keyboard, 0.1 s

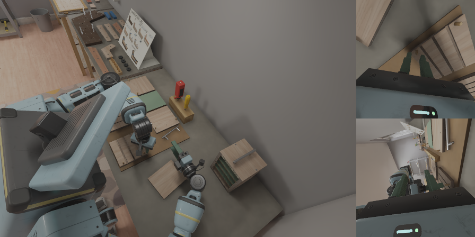R 64 794 431, -52 0 85, 1 100 0, 45. L -81 877 445, 1 100 0, -95 1 32, 22. Base. Camera 944, 9 79 60, 99 -11 0

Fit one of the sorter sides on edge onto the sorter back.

L> a2 f10 s1
